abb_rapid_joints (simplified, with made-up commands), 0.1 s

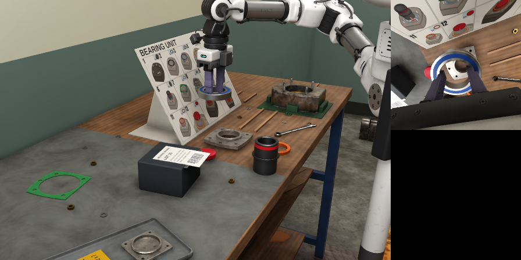R joints 22 111 -80 105 -68 93 58, 630 259 1004, 1 0 -100, 45 -89 0, 43. Torso joints 578. Base. Camera -386 851 1360, 82 -43 -38, -46 -89 0
MoveAbsJ [22.5,110.7,-80.3,104.7,-68.0,93.4,58.1], v10, fine, tool0;
g_MoveTo 42.6;
Set_torso [578.2];
Set_base [0.0,0.0,0.0];

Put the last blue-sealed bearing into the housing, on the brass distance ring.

MoveAbsJ [32.1,109.8,-77.7,109.6,-67.4,94.2,53.9], v400, fine, tool0;
g_MoveTo 59.6;
Set_base [0.1,0.1,0.0];
